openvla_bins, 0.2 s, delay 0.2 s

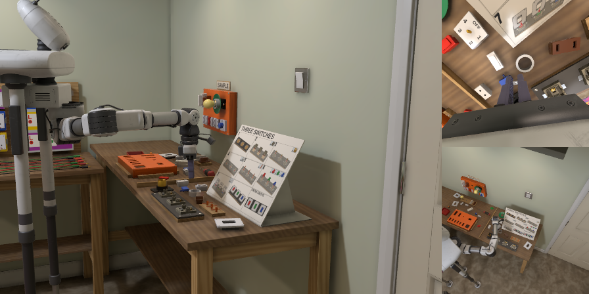R -113 106 1855, 3 98 19, 1 19 -98, 11. Base. Camera 1348, 1 -99 -17

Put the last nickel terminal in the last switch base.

119 134 93 126 108 127 19 128 128 128
